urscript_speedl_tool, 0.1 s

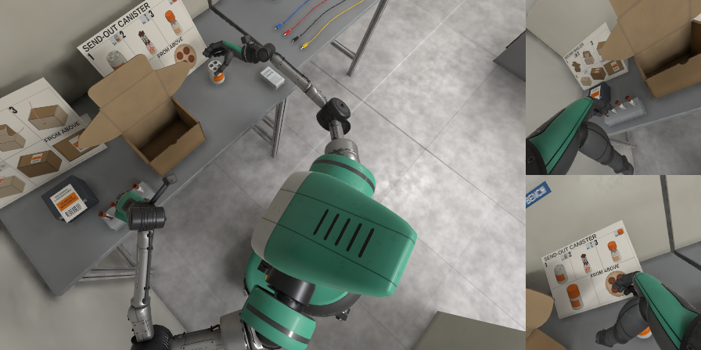R -180 844 748, -79 48 -38, -46 -6 89, 83, tips 15 -2 124, 21 96 125, 4 96 125, -12 97 122, -28 98 106. L -325 786 167, 0 100 0, 87 0 -49, 96, tips 15 12 123, 21 -106 124, 4 -106 125, -13 -107 122, -28 -104 102. Base. Camera 1846, 2 94 33, 100 -2 0

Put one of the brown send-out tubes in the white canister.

speedl(in_tool([-0.097, 0.071, 0.025, 0.07, 0.40, 0.14]), a=5) # right
rq_move(32) # right
set_thumb([0.000, 0.000, 0.000]) # right
set_index([0.000, 0.000, 0.000]) # right
set_middle([0.000, 0.000, 0.000]) # right
set_ring([0.000, 0.000, 0.000]) # right
set_little([0.000, 0.000, 0.000]) # right
speedl(in_tool([0.000, 0.000, 0.000, 0.00, 0.00, 0.00]), a=5) # left
rq_move(0) # left
set_thumb([0.000, 0.000, 0.000]) # left
set_index([0.000, 0.000, 0.000]) # left
set_middle([0.000, 0.000, 0.000]) # left
set_ring([0.000, 0.000, 0.000]) # left
set_little([0.000, 0.000, 0.000]) # left
set_base([0.000, 0.000, 0.00])
